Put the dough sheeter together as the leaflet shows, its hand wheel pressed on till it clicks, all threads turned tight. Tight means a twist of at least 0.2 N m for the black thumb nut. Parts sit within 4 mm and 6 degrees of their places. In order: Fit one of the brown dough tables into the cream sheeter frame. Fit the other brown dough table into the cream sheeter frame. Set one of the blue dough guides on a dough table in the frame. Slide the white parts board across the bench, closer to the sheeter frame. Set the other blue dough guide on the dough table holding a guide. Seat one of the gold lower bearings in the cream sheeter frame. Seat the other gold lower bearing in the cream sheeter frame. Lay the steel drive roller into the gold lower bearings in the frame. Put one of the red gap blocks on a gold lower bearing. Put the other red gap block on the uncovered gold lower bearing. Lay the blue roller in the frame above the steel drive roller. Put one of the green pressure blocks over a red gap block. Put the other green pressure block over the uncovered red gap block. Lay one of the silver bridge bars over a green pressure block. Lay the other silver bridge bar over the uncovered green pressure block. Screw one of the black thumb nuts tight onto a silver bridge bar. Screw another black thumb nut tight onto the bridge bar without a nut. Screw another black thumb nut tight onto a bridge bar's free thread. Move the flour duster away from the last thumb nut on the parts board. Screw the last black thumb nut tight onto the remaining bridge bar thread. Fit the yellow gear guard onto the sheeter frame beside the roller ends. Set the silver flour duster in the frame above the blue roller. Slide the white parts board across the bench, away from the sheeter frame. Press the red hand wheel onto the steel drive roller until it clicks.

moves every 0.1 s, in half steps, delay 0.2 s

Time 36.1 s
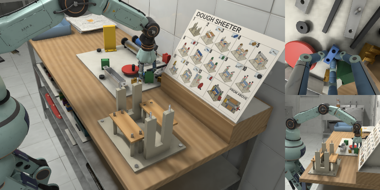C534 R508657529496599510550511414016t500478647i510508645m489507645e439561488

R500430496
R495428481
R492432460
R488434431501498503500
R483434406503498503500
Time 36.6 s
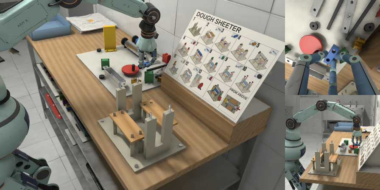C534 R508640524496599510550511414015t500478647i510508645m490508645e435551484

R480438391
R478444384501498503500
R479450383501496503500
R478450378501496503500
R478452380501498503500
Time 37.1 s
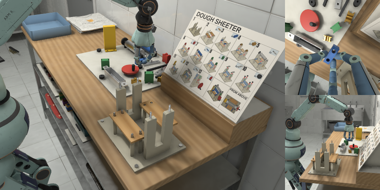C534 R502624495494599512552513416015t500478647i510508645m490508645e426534469

R480454381501498503500
R480456379501496503500
R479458376
R477462375502498501500
R477470377501498503500
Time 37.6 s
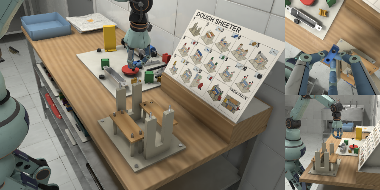C534 R496612462493599514554515417015t500478647i510508645m490508645e417525456

R478482380499498502500
R479498387
R478516408
R476532429496500499500i497494497m504494497
R474550449
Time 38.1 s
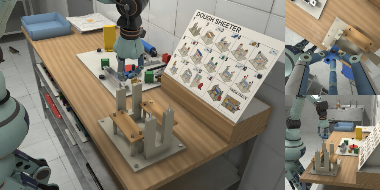C534 R490609431492599515555517418015t500478647i510508645m490508645e415523445

R475560469496502499500
R482570491496504499500
R486574508497504497500
R493566512
R497550507
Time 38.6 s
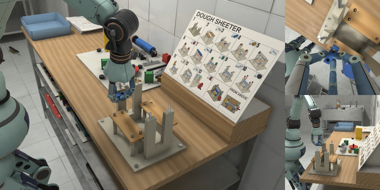C534 R484626424494599512554513417015t500478647i510508645m490508645e415523443

R499528502i495495497m505495497
hold
hold
hold
hold
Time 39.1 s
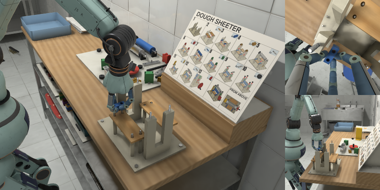C534 R484633425495599512553513416015t500478647i509508644m491508645e417525443

hold
R503504499
R503508499500502500500
R502510501
R500510500
R500510500
R500510500
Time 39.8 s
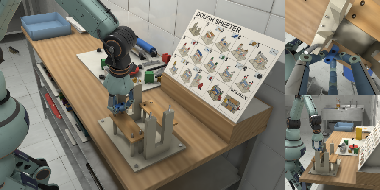C534 R484635425495599512553513416014t500478647i509508644m491508645e418526442

R500510500
R500510500
R500510500
R500508500
R500508500
